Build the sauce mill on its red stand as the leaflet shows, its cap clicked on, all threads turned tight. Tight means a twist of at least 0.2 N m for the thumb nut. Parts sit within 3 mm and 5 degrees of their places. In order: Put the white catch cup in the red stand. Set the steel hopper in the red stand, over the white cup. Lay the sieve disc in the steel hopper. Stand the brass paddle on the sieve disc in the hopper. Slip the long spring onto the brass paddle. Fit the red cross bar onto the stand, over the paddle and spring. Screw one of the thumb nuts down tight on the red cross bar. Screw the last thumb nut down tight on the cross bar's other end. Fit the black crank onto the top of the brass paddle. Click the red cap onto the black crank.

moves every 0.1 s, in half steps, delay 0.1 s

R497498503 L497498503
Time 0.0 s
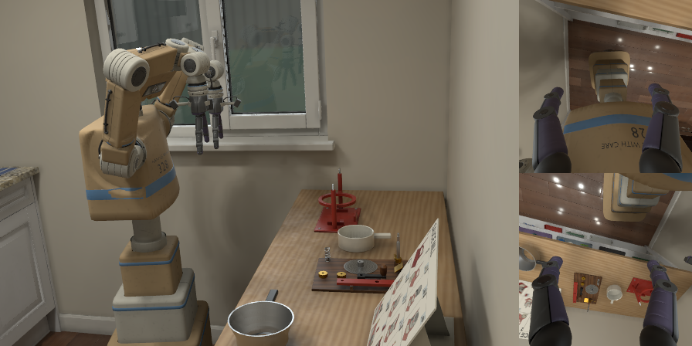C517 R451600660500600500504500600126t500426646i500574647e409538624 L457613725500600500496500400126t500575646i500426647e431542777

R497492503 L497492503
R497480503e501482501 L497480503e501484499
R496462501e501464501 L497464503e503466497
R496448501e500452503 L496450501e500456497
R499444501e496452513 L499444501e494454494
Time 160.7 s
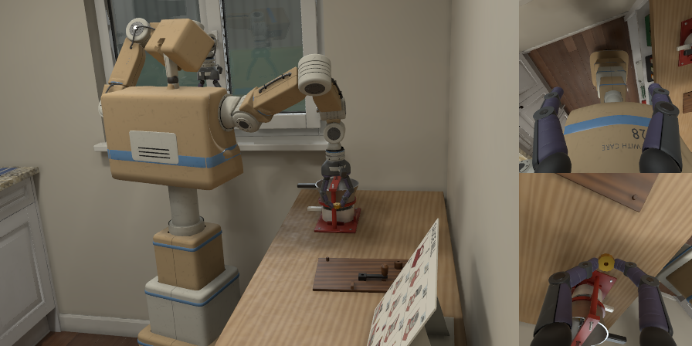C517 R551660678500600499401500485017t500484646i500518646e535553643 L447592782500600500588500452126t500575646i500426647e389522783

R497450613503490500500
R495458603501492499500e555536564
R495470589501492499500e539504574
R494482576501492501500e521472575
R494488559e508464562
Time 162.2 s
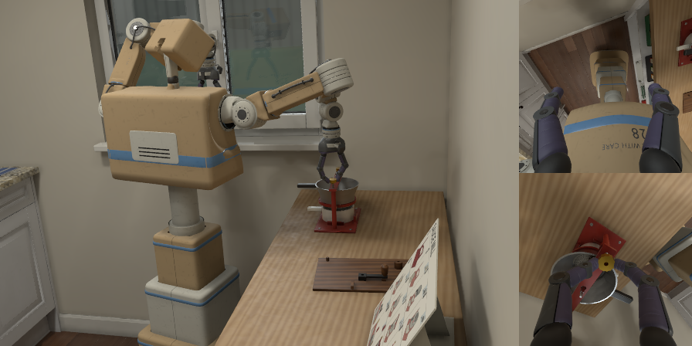C517 R552651713499600500404499473017t500484646i500518646e550558664 L447592782500600500588500452126t500575646i500426647e389522783

R497508500500530500500
R497502500500560500500
R497498500500586500500
R497498500500602500500
R497498500501610499500
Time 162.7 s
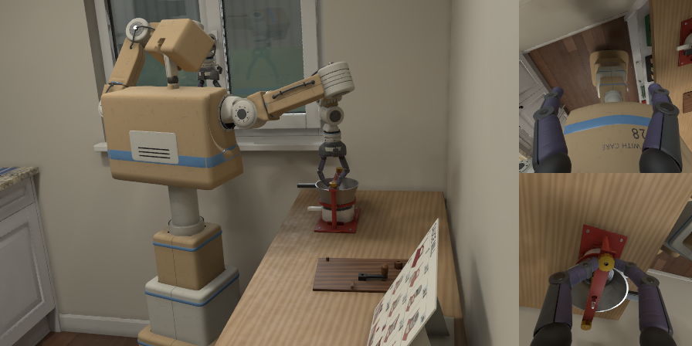C517 R552654712499600500401499511017t500484646i500518646e551560664 L447592782500600500588500452126t500575646i500426647e389522783

R497498500501612499500
R496498499500610500500e497492503
R496498499501610501500e494486506
R496498499501610501500
R494498500500610500500
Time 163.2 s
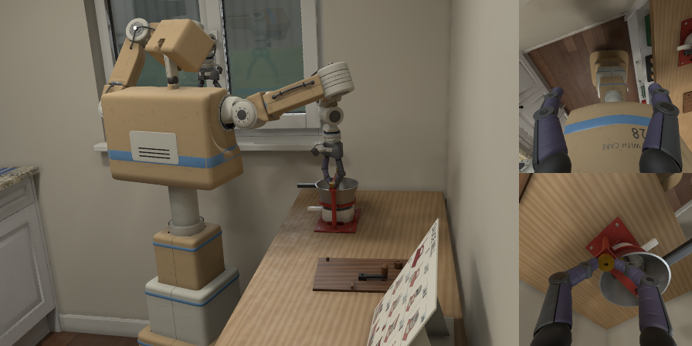C517 R552654712500600501456499590017t500484646i500518646e550560664 L447593782500600500588500452126t500575646i500426647e389522783

R494498500500608500500
R494498500500602500500
R494498500503590500500
R496498501503574500500
R496498501500544500500
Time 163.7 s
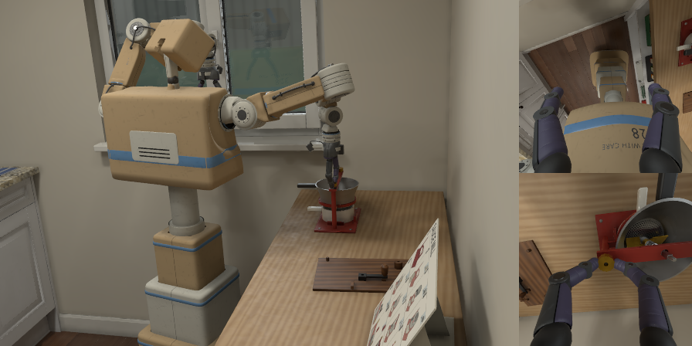C517 R552654712500600501545499589017t500484646i500518646e550561663 L447592782500600500588500452126t500575646i500426647e389522783

hold
hold
hold
R497496500
hold
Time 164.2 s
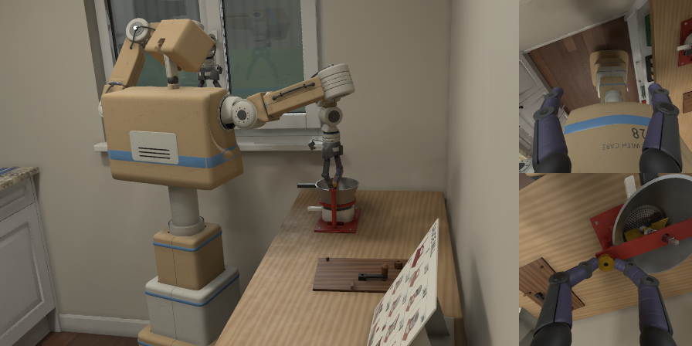C517 R552654712501600500561499579017t500484646i500518646e551561663 L447592782500600500588500452126t500575646i500426647e389522783

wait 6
Rt500521491i500469484
Rt500510496i500484494
Rt500499500i500500501
Rt500498500i500502500
Rt500496500i500504500
R497498497i500504499
hold
Rt500498500i500502500
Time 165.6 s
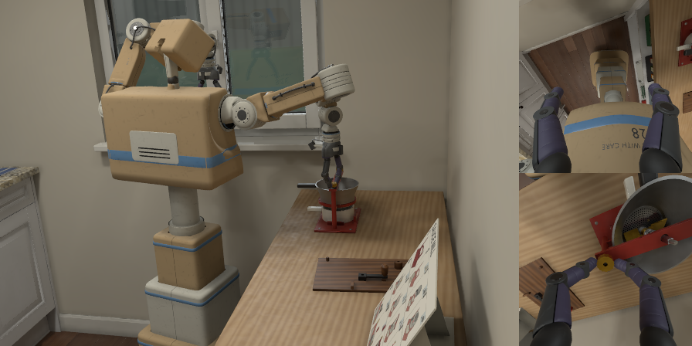C517 R552654712500600501561499579025t500479646i500521647e551561663 L447592783500600500588500452126t500575646i500426647e389522783

hold
R501498510500492500500
R510500527500482500500
R497500540499474501500
R472500548500470500500
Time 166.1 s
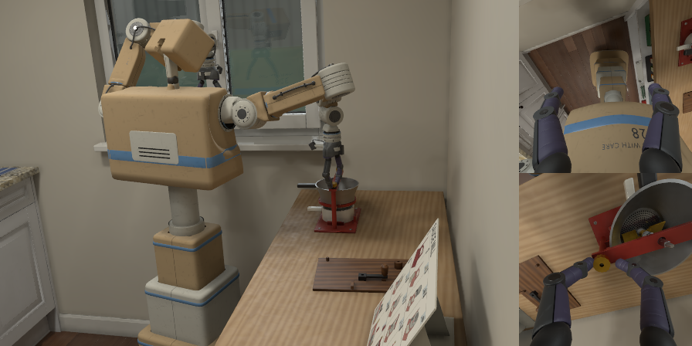C517 R553654714500600500556500583033t500473647i500523647e551560666 L447592782500600500588500452126t500575646i500426647e389522783

R455500517501470499500t500509498
R455498460501470499500t500509498
R482496433503470500500t500502499e489532421
R520498444501468501500t500499500e486516441
R550496462500470500500e486496469
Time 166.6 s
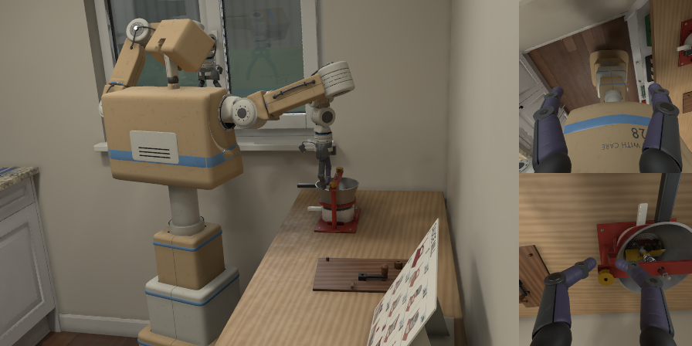C517 R546654712500600500532499595028t500478645i500523647e551561664 L447593783500600500588500452126t500575646i500426647e389522783

R564496471499472499500
R555498499496472499500i500491498
R528496545497472497500i500490498e521500555
R491496562499472499500i500497499
R453498544500472500500
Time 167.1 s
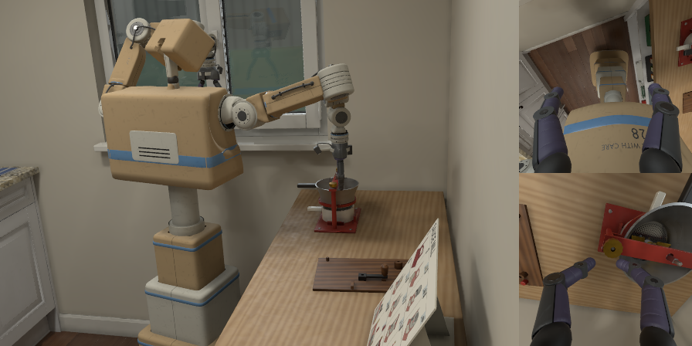C517 R558654709499600500508500600031t500477646i500524647e551560664 L447592782500600500588500452126t500575646i500426647e389522783

R432496520501470499500i500501500
R422496504501470501500t500502500
R438494486503472500500t500511499
R480496452503474500500t500513498e489522438
R517500438501474501500t500504499e482518425
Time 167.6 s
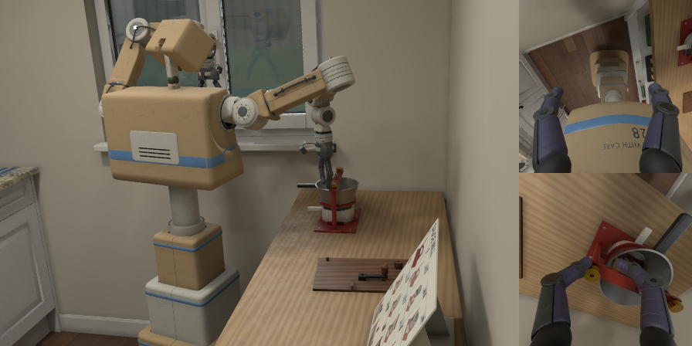C517 R546654716500600500481500598035t500471647i500523646e551557670 L447592782500600500588500452126t500575646i500426647e388522783

R544500465500472503500t500500499e489508463
R559496495499470501500t500498500
R564496513499470499500
R552496527499472496500i500492499
R507498550499472499500i500489499
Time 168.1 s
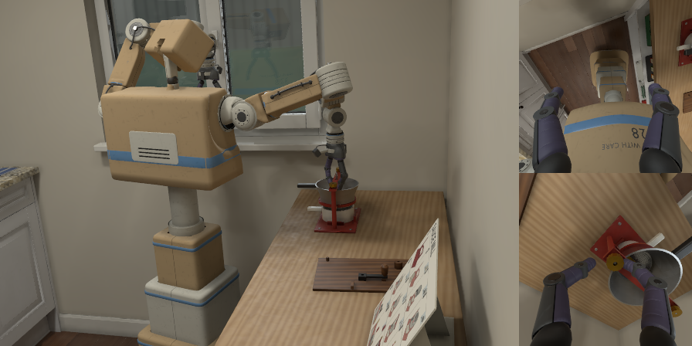C517 R556654710499600501454499589038t500477646i500531648e549560662 L446592783500600500588500452126t500575646i500426647e389522783

R459498555500472500500i500495500
R436496521501470499500i500499500
R432494483501470499500i500501500
R437496462500470500500
R449500449500472503500t500509499
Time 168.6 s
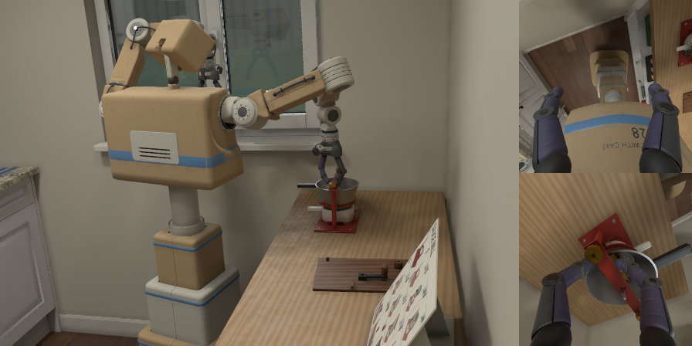C517 R551654717501600501432501573037t500469647i500522647e551557669 L447592783500600500588500452126t500575646i500426647e389522783

R502496448501472501500t500514498e486518441
R547496459499472501500t500507499e486510455
R559498497499470501500t500501500
R551500534499470499500t500498500
R544498553499470499500
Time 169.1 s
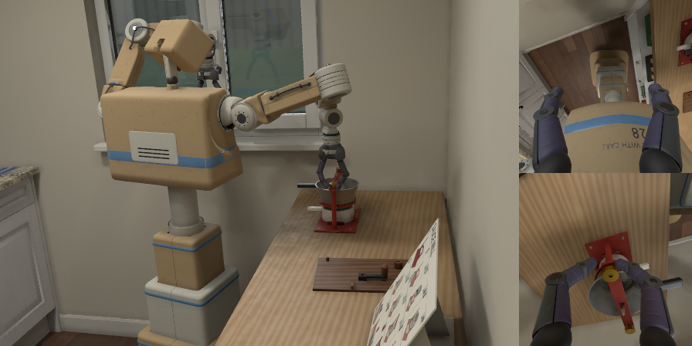C517 R552654707499600501415499552028t500479646i500523647e549561659 L446592782500600500588500452126t500575646i500426647e389523783

R524496555500472497500i500491498
R470498547500472497500i500487498
R432496522501472499500i500495499
R436494479501472499500i500499500
R458496446503470500500i500501500
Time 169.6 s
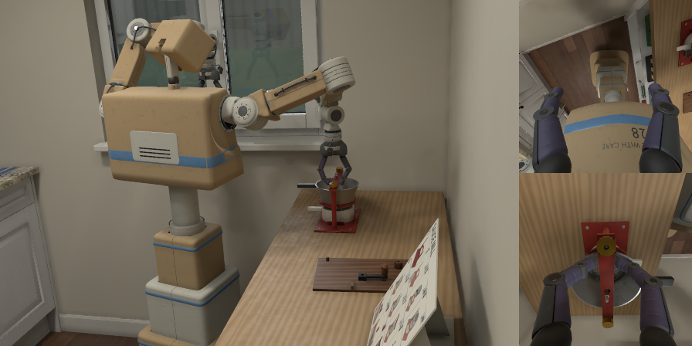C517 R552655719500600499404500528028t500477646i500522646e552557672 L447593783500600500588500452126t500575646i500426647e389522783

R473498433501470501500e486522429
R488500431497470503500t500507499e479500450
R530498462499472501500t500512498e486490477
R561496499499472499500
R547496536499472499500t500501500
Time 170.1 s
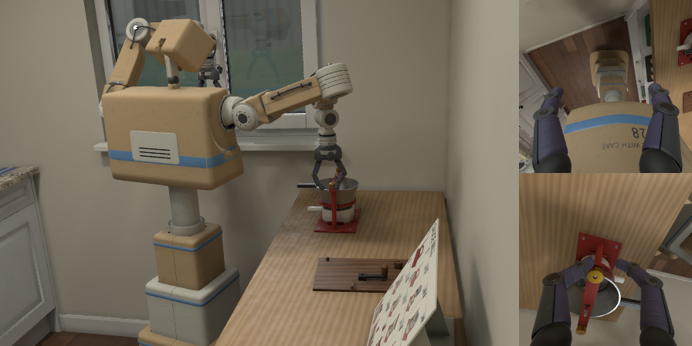C517 R550654706500600501400500500030t500476646i500523646e548559658 L447592782500600500588500452126t500575646i500426647e388522783

R518498558499472499500
R503496571500470500500
R500496568501476499500t500499500i500491499
R498498538501488499500i500487498
Ri500494499
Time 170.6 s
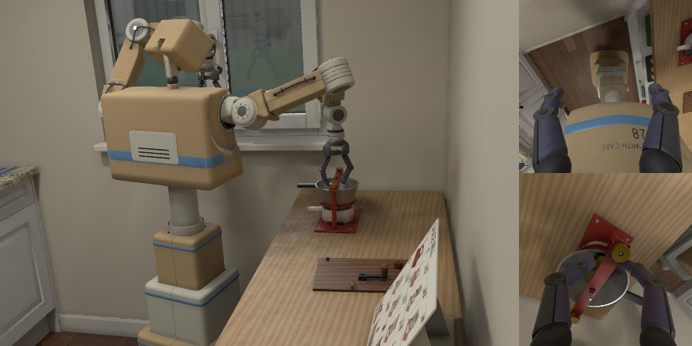C517 R556654719500600499403499475033t500477646i500527647e552557673 L447593783500600500588500452126t500575646i500426647e389522783

Ri500499500
hold
R494496500
R493496501
R468496493
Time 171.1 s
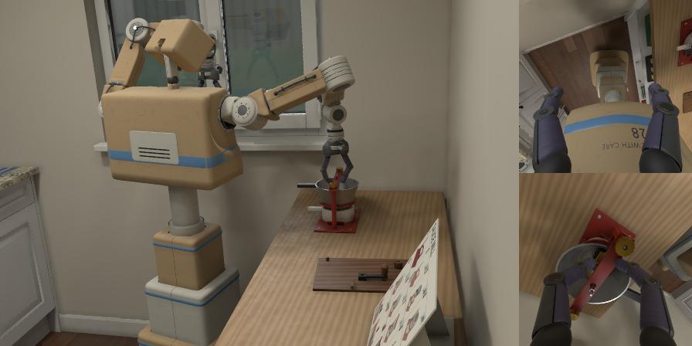C517 R556654720500600500404500474029t500476646i500522647e552557674 L447592782500600500588500452126t500575646i500426647e389522783

R435496480
R442496459
R478496443
R499498436e485518436
R503500426e473488442
